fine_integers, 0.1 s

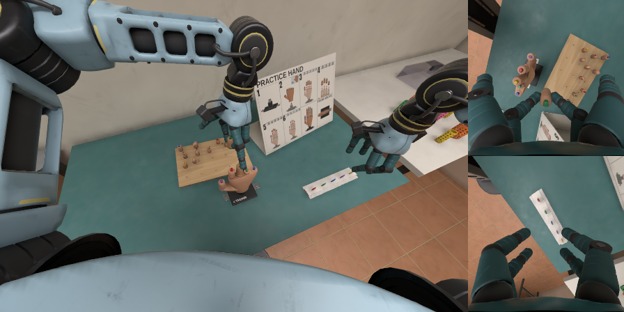R 390 -319 201, 0 0 -100, 100 -4 0, 45, tips 19 -31 131, 19 31 131, -19 31 131, -19 -31 131. L 377 54 243, -19 19 -96, 68 73 1, 112, tips 19 84 122, 19 -84 122, -19 -14 131, -19 14 131. Base. Camera 124 6 567, 55 6 -83, 10 -99 0
39019,-31889,20079,22665,21710,5,4543,1875,-3053,13069,1857,3111,13101,-1857,3111,13122,-1857,-3077,13107,37652,5352,24269,-10553,-26949,-1556,11170,1860,8397,12176,1857,-8365,12187,-1857,-1426,13099,-1857,1431,13089,0,0,0

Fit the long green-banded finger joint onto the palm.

39016,-31862,20088,22671,21719,27,4547,1874,-3116,13050,1857,3174,13124,-1857,3167,13125,-1857,-3120,13096,34811,602,23331,-11269,-26638,-1489,11170,1859,8404,12172,1857,-8326,12194,-1857,-85,12561,-1857,81,12548,6,-12,-3
